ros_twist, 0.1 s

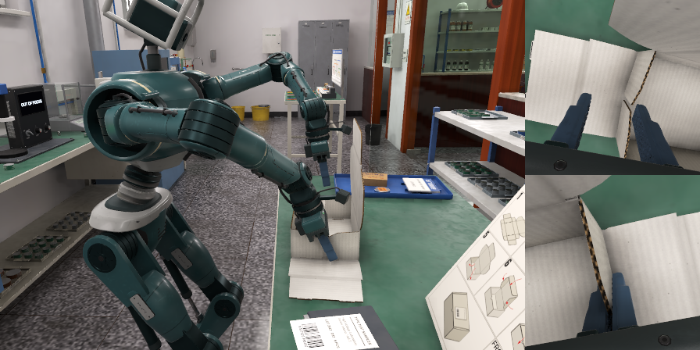R 506 -163 18, 42 4 -91, 7 -100 -2, 3. L 482 110 115, 20 -2 -98, 6 -100 4, 46. Base. Camera 509 -1020 478, -18 94 -30, 98 18 -2

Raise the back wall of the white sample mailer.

right_twist: {linear: {x: 0.000, y: 0.000, z: 0.000}, angular: {x: 0.00, y: 0.00, z: 0.00}}
right_gripper: {position: 0.000}
left_twist: {linear: {x: -0.025, y: 0.209, z: -0.027}, angular: {x: -0.25, y: 0.29, z: 0.01}}
left_gripper: {position: 0.046}
cmd_vel: {linear: {x: 0.000, y: 0.000}, angular: {z: 0.00}}
